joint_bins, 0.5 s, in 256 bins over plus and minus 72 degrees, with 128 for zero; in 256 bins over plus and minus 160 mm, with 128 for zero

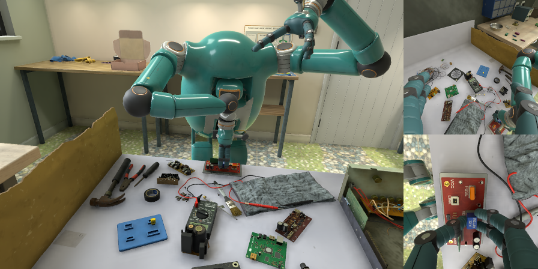R joints 90 43 -82 129 -114 88 -62, 315 -56 39, 2 -2 -100, 98 -19 3, 9, tips 0 -12 144, 12 14 146, -12 13 146. L joints 97 63 -20 127 -94 80 -59, 458 44 467, 50 -66 -56, -81 -58 -3, 126, tips 0 75 145, 12 -74 147, -12 -74 147. Torso joints 400. Base. Camera 1112 -247 525, -90 12 -41, 12 99 2

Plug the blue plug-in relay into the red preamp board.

127 128 127 127 127 127 128 0 128 128 128 128 128 128 128 128 128 128 128 128 128 128 128 128 255 128 128 128 128 128 128 128 128 128 128 128 128 128
